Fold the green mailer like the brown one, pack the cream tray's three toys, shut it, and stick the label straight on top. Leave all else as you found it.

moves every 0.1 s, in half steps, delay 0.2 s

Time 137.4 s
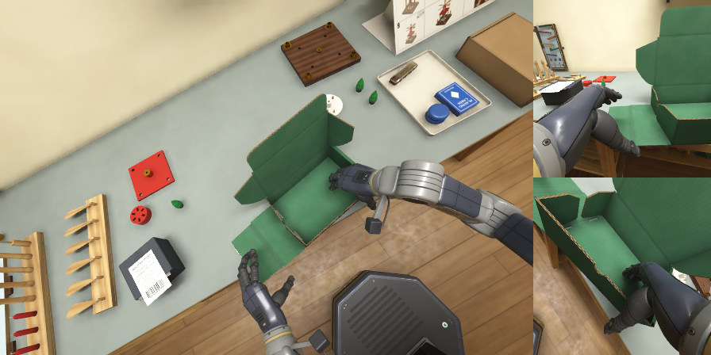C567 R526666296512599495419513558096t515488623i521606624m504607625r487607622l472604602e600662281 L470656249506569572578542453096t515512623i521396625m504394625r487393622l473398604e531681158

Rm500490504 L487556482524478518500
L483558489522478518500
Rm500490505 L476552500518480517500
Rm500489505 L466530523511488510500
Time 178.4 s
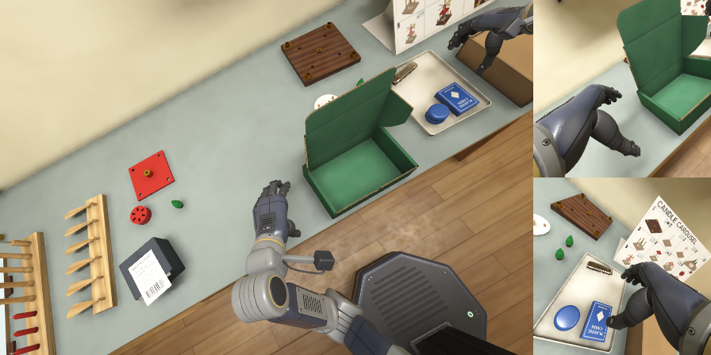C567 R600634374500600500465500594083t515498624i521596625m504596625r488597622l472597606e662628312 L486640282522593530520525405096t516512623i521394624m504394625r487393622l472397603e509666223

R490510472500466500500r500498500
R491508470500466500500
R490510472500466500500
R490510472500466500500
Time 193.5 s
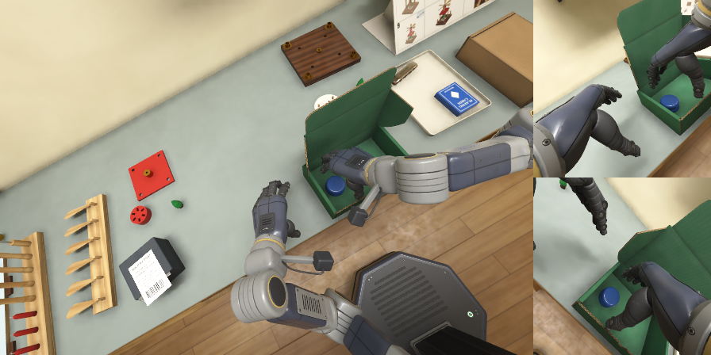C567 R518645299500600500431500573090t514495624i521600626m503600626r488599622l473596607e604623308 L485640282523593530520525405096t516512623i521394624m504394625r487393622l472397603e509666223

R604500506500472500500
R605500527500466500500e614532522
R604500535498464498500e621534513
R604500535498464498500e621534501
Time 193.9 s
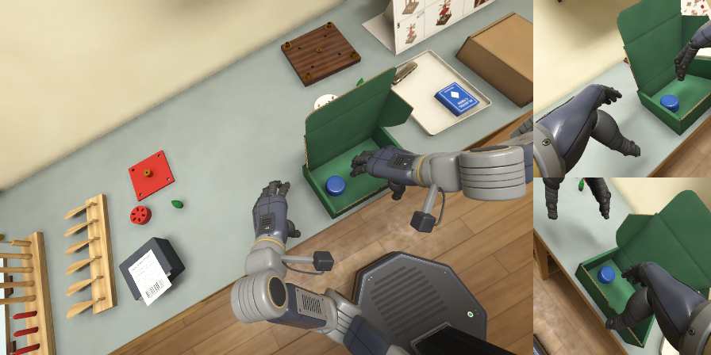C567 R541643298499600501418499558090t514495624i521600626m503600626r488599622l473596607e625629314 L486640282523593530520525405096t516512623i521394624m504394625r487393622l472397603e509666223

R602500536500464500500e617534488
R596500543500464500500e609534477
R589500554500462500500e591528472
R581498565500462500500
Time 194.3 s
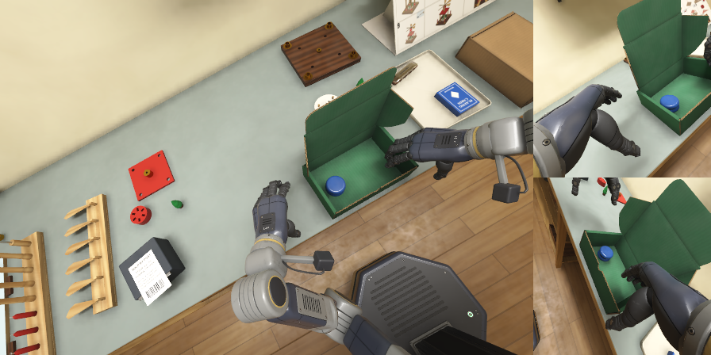C567 R563643307500600500406500533090t514495624i521600626m503600626r488599622l473596607e651636312 L486640282523593530520525405096t516512623i521394624m504394625r487393622l472397603e509666223

R571498576500464498500
R564500583500464498500
R561500587500464500500
R561500589500464500500
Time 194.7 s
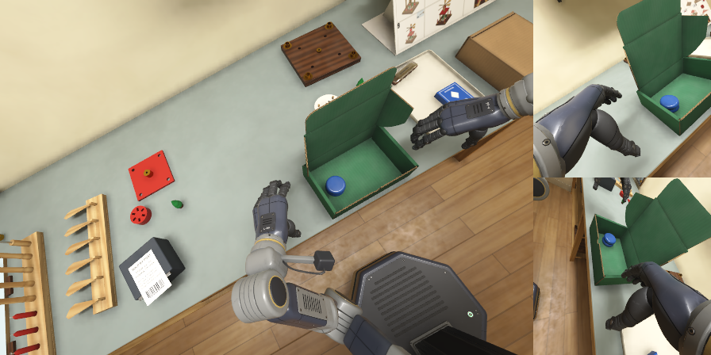C567 R578643321500600500400500509090t514495624i521600626m503600626r488599622l473596607e662639307 L486640282523593530520525405096t516512623i521394624m504394625r487393622l472397603e509666223

R559498586502464498500e506466513
R559500586502464498500e499458518
R559506586502464500500e491456521
R556516582502468500500
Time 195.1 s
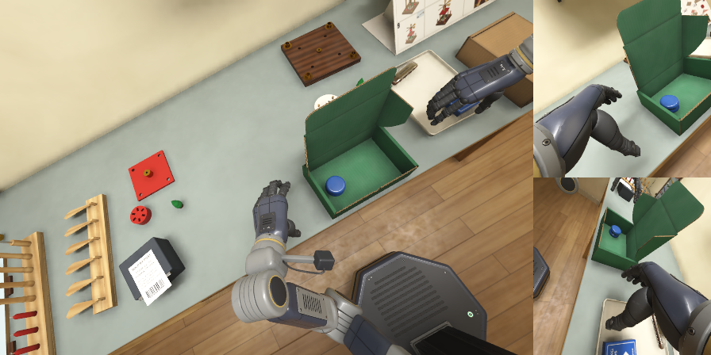C567 R593643343500600499402500479090t514495624i521600626m503600626r488599622l473596607e665633309 L486640282522593530520525405096t516512623i521394624m504394625r487393622l472397603e509666223

R551528573502472500500
R546540566502476498500
R541548559502480498500
R533544546502484500500
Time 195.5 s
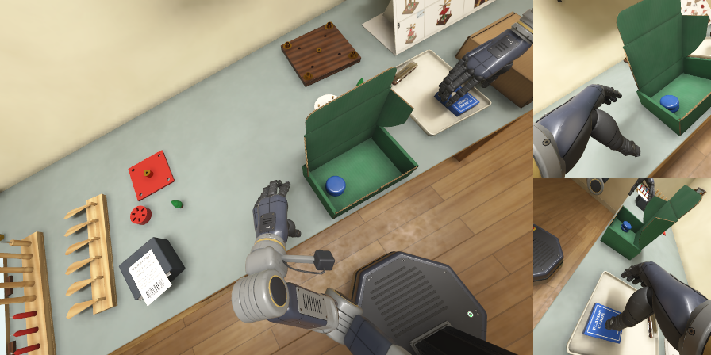C567 R604649360500600500409499458090t514495624i521600626m503600626r488599622l473596607e661626313 L486640282522593530520525405096t516512623i521394624m504394625r487393622l472397603e509666223

R519524523
hold
hold
hold
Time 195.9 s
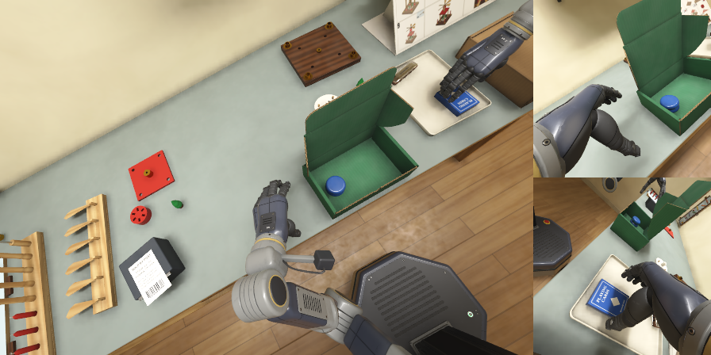C567 R609655366499600500413499451090t514495624i521599626m503600626r488599622l473596607e657623315 L486640282522593529520525405096t516512623i521394624m504394625r487393622l472397603e509666223

hold
R498500498
hold
R499500496
hold
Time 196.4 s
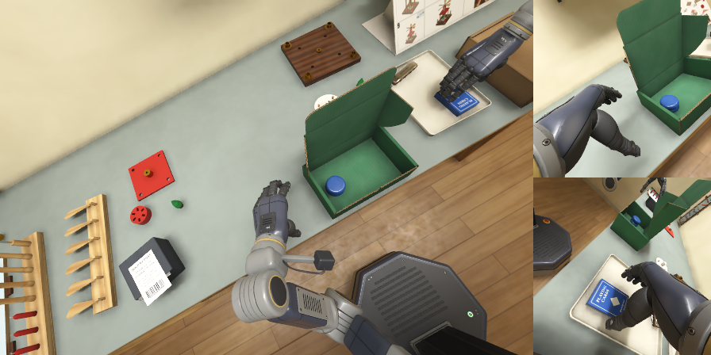C567 R609655366500600500413500451090t514495624i521599626m503600626r488599622l473596607e657623315 L486640282522593530520525405096t516512623i521394624m504394625r487393622l472397603e509666223

hold
hold
R500520498t501507501i500496500m501496500r500496500l499498501
R500540498
R500540498i500496500m500496500r500496500
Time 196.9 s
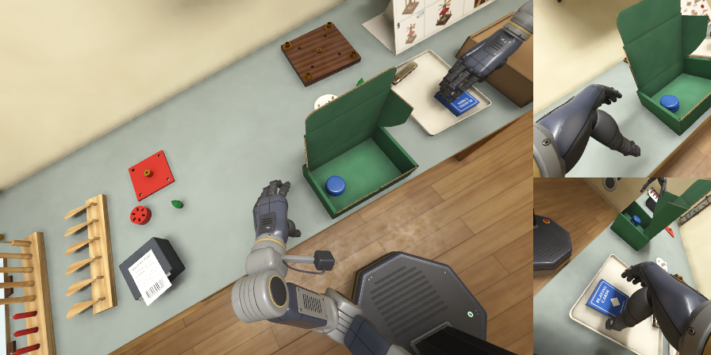C567 R608656366500600500413500451090t514495624i521599626m504600626r488599622l473596607e657624314 L486640282522593530520525405096t516512623i521394624m504394625r487393622l472397603e509666223

R500528498i500496500m500496500r500496500
R500524498t499500500i500501500m500500499
R500520498t500506500i500498500m500499500
R500512498t500501500i500500499
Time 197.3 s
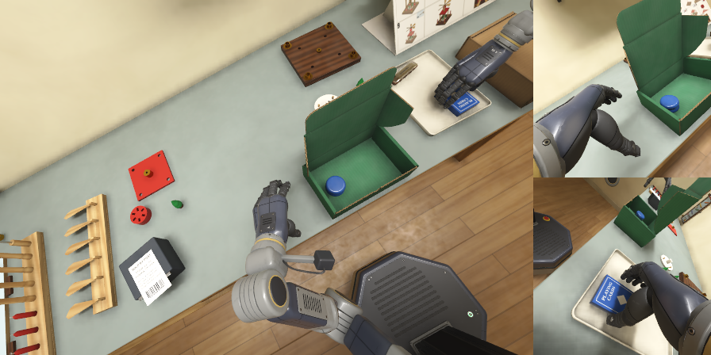C567 R608664366500600500413500451078t515501625i521593626m504594626r488594622l472593608e657628313 L486640282522593530520525405096t516512623i521394624m504394625r487393622l472397603e509666223

Rt500506500i500496500m500497500
Rt500499500i500501500m500499500
R501498496t500506500i500497501m500498500
Rt500496500i500499500
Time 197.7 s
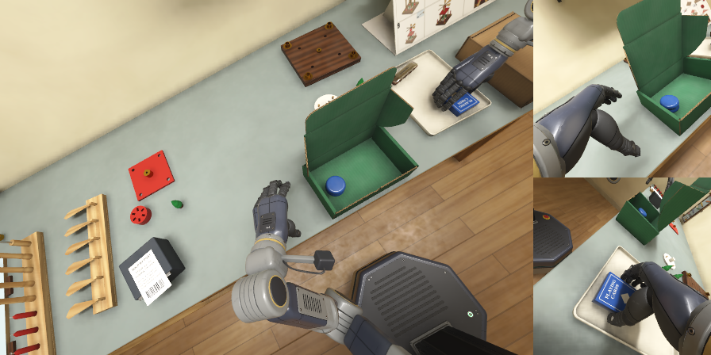C567 R609667366500600500413500451072t515505625i521592625m504593625r488593622l472593608e657629313 L486640282522593530520525405096t516512623i521394624m504394625r487393622l472397603e509666223

Ri500499500
Rt500500499i500500499m500497500r500497500l500496501
Rt500502500i500497500m500495500r500496500l500495501
Rt500503500i500496500m500495500r500495500l500494501
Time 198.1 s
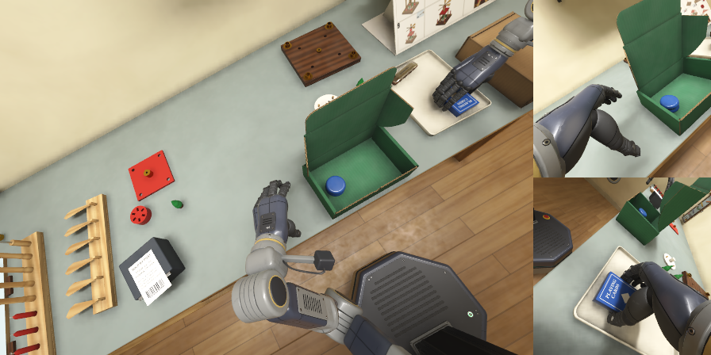C567 R609667366500600500413500451073t515503625i521591626m504591625r488592622l472592608e657629313 L486640282522593530520525405096t516512623i521394624m504394625r487393622l472397603e509666223

Rt500504500i500495500m500495500r500495500l500498500
Rt500503500i500496500m500495500r500495500l499501499
Rt500503500i500495500m500495500r500495500l499503498
Rt500498500i500495500m500500499r500495500l499504498
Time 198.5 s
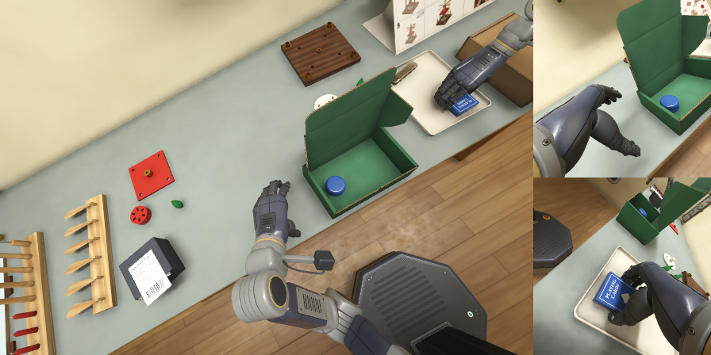C567 R609667366500600500413500451064t515507625i521586625m504586626r488586622l473582611e657629313 L486640282522593530520525405096t516512623i521394624m504394625r487393622l472397603e509666223

Rt500502500i500499500m500500499l499500498
Rt500509500i500499500m500499500r500500499
Rt500516499i500497500m500497500r500499500
Rt500516499i500495500m500496500r500499500
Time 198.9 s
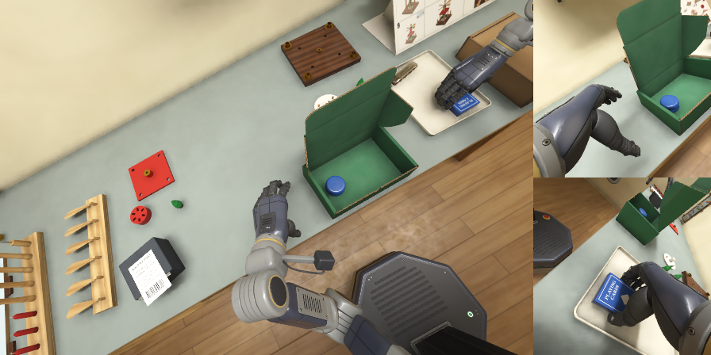C567 R609667366500600500413500451064t515506625i521584625m504585625r488583622l473582610e657629313 L486640282522593530520525405096t516512623i521394624m504394625r487393622l472397603e509666223

R500492498i500492500m500495500l500499500
R500484498m500494499
R500468498e499480508
R500456498e501472508
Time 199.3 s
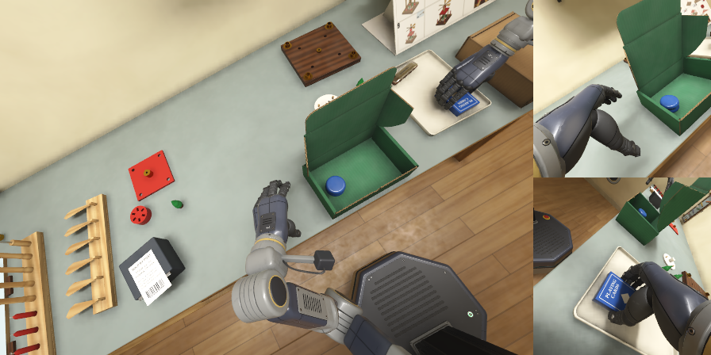C567 R609665366500600500413500451061t516508625i521585626m504585625r488584622l472581609e657628313 L486640282522593530520525405096t516512623i521394624m504394625r487393622l472397603e509666223

R501466496
R501486496
hold
hold
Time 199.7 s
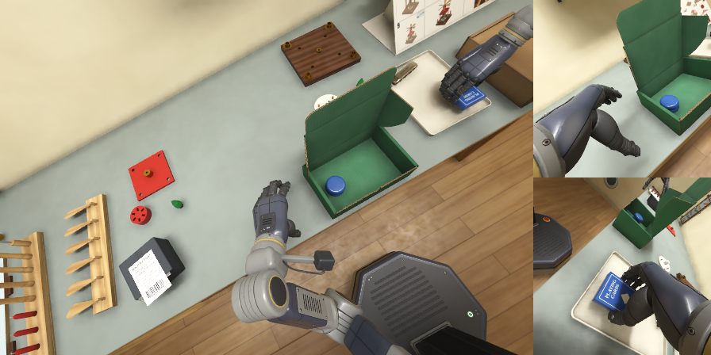C567 R609659366500600500413500451061t516508624i521584626m504584625r488584622l472581609e658625314 L486640282522593530520525405096t516512623i521394624m504394625r487393622l472397603e509666223

hold
R486462475500512500500
R471428453500524500500
R463420441500528500500
R459430439498530500500
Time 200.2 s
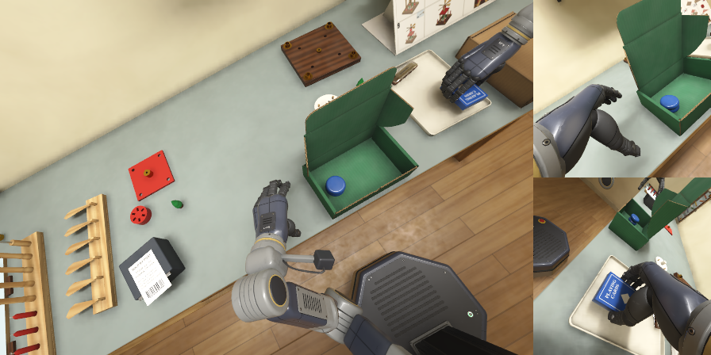C567 R606654363500600500410500457061t516508624i521584626m504584625r488584622l472581609e659626313 L486640282522593529520525405096t516512623i521394624m504394625r487393622l472397603e509666223

R456448434498532500500e520512489
R453466428500534500500
R451482424500536500500
R450492421500536500500
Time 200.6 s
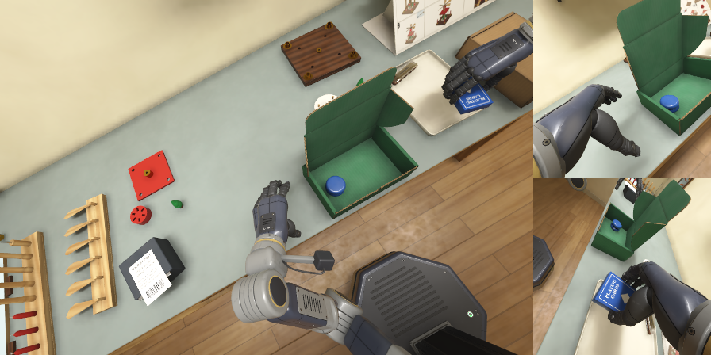C567 R596640347500600501402500482061t516508624i521584626m504584625r488584622l472581609e666630310 L486640282522593529520525405096t516512623i521394624m504394625r487393622l472397603e509666223

R450498421498536500500
R450500421498536502500t499514499e497514495
R448498421500536502500
R449498423500534500500
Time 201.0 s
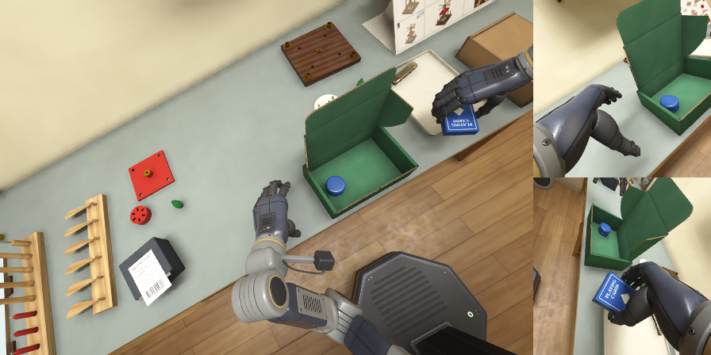C567 R584639331500600500401500510061t516508624i521584626m504584625r488584622l472581609e666635307 L486640282522593530520525405096t516512623i521394624m504394625r487393622l472397603e509666223

R449498425498534500500
R446498429498536502500
R439498436500536502500
R433498447500536500500
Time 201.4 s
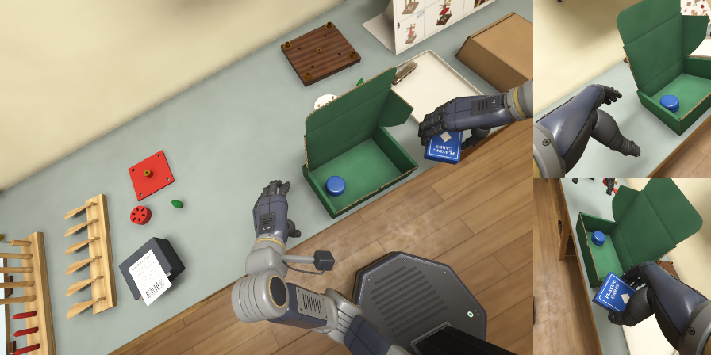C567 R574639316500600500406500533061t515508624i521584626m504584625r488584622l472581609e662635309 L486640282522593529520525405096t516512623i521394624m504394625r487393622l472397603e509666223

R425500460500536500500e411460526
R418500471500534500500e404460519
R411504486500534500500e396468508
R409512500500532502500e405476499
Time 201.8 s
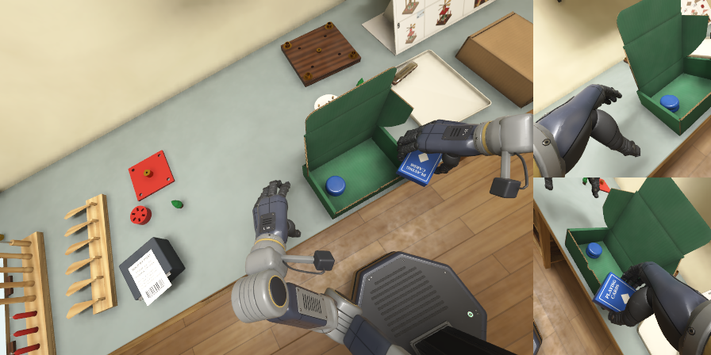C567 R556639305500600500420500559061t515508624i521584626m504584625r488584622l472581609e640626316 L486640282522593529520525405096t516512623i521394624m504394625r487393622l472397603e509666223

R419526524500522502500
R434538544500512502500
R462552537500506502500
R487562518
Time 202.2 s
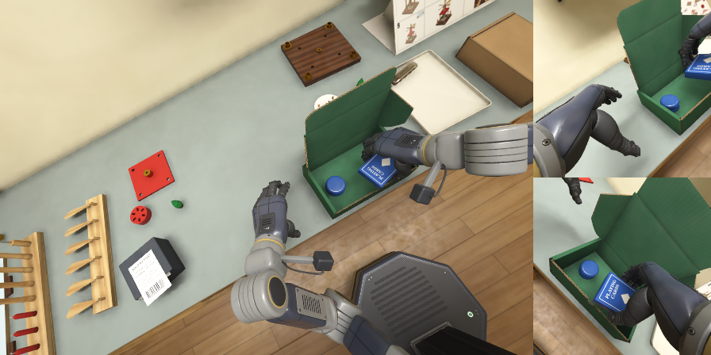C567 R537645310500600500431500573061t515508624i521584626m504584625r488584622l472581609e624624315 L485640282523593530520525405096t516512623i521394624m504394625r487393622l472397603e509666223

R499566508e513534492
R501564504500500500500e515530492
R502552502e511528492
R502540500e509522493
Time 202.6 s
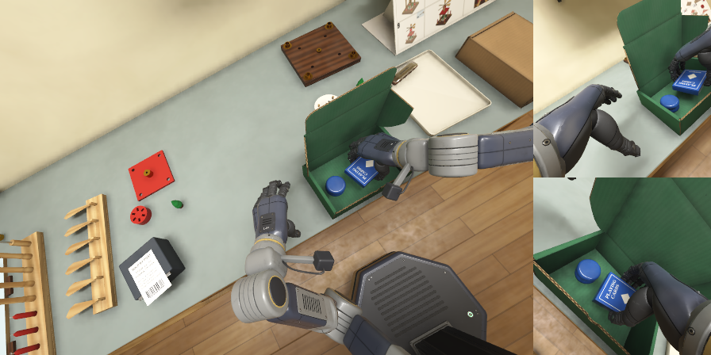C567 R535659313500600500432500573061t515508624i521584626m504584625r488584622l472581609e626631313 L486640282523593530520525405096t516512623i521394624m504394625r487393622l472397603e509666223

R502528500
R502518498
R502508498
hold
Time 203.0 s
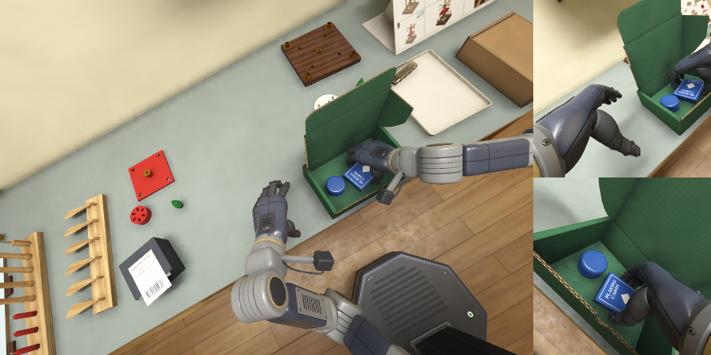C567 R535666313500600500432500573061t515508624i521584626m504584625r488584622l472581609e627635312 L486640282523593530520525405096t516512623i521394624m504394625r487393622l472397603e509666223

hold
hold
hold
R504498501
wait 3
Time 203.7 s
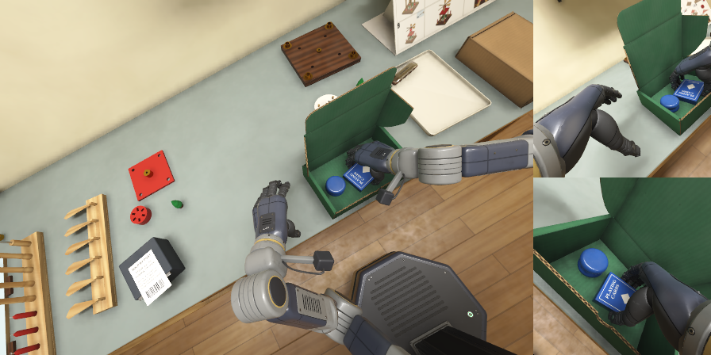C567 R535667313500600500432500573061t515508624i521584626m504584625r488584622l472581609e628636312 L486640282523593530520525405096t516512623i521394624m504394625r487393622l472397603e509666223

Rt500509500i500496500m500497500r500499500
Rt500501500i500499500m500499500r500499500
Rt500499500i500501500m500501500r500501500l500501500
Rt500498500i500503500m500503500r500503500l500503500
Rt500497500i500504500m500504500r500505500l500504500
Rt500494500i500506500m500507500r500508500l500508500
Rt500490500i500511500m500511500r500512500l500513497
hold
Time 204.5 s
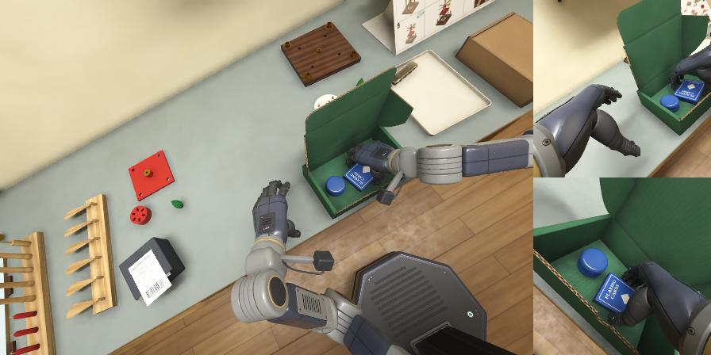C567 R535667313500600500432500573069t515504624i521588626m504588625r488588622l472585609e628636312 L486640282523593530520525405096t516512623i521394624m504394625r487393622l472397603e509666223

Rm500506500l500508497
Rt500499500
hold
hold
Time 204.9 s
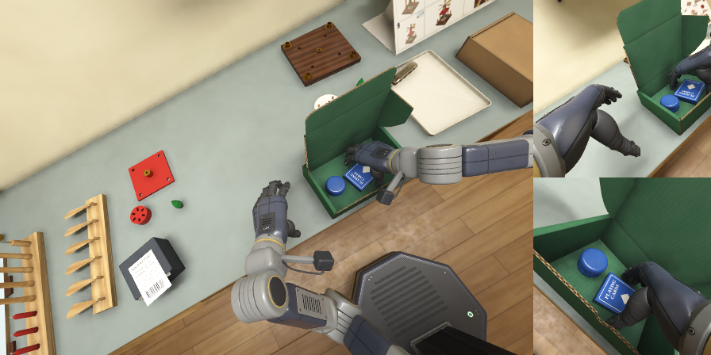C567 R535667313500600500432500573088t515495624i521598626m504598625r487598622l472597606e628635312 L486640282523593530520525405096t516512623i521394624m504394625r487393622l472397603e509666223

R502492498
R502476498
R503458496
R503442496
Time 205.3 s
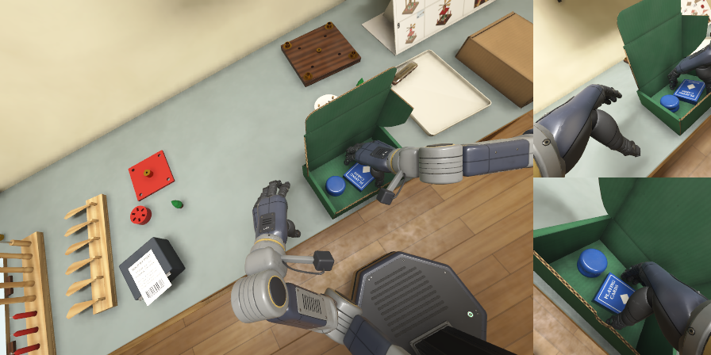C567 R535664313500600500432500573088t515495624i521598626m504598625r487599622l472599605e627635312 L486640282523593530520525405096t516512623i521394624m504394625r487393622l472397603e509666223

R503428496e486458512
R503422496e484452512
R503434496e485462508
R503464496
